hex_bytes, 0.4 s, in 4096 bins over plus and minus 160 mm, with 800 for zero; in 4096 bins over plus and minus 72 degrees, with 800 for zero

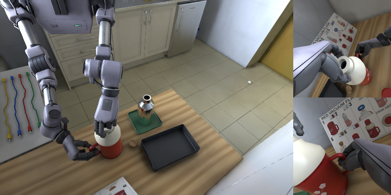R -185 688 288, 90 42 15, 16 0 -99, 0, tips 15 45 123, 21 52 125, 5 48 124, -12 43 56, -28 40 51. L -130 549 339, 1 100 0, 18 0 98, 68, tips 15 -5 124, 24 -88 125, 5 -88 125, -11 -40 66, -27 -38 59. Base. Camera 776, 5 74 67, 100 -7 0

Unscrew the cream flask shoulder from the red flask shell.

800800800800800800FFF8008008008008008008008008008008008008008008007FD7FC8098057F993A9B08007B28007F786880080085F801800800800800800800800800800
